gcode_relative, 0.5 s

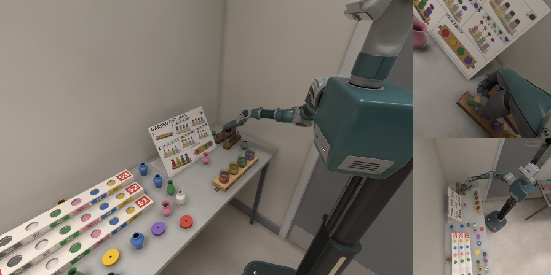R 402 -592 82, 0 1 -100, 98 -18 0, 22, tips 15 28 125, 23 65 125, 6 65 125, -10 40 66, -21 39 60. Base. Camera 349 553 780, 15 -84 -53, -98 -19 3

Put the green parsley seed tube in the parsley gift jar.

G91 G1 X0.7 Y-0.7 Z-5.8 A0.0 B0.0 C0.0 S15.7
M100 (thumb) -0.1 5.7 -0.4
M100 (index) 0.0 -4.1 1.0
M100 (middle) 0.2 -3.3 1.4
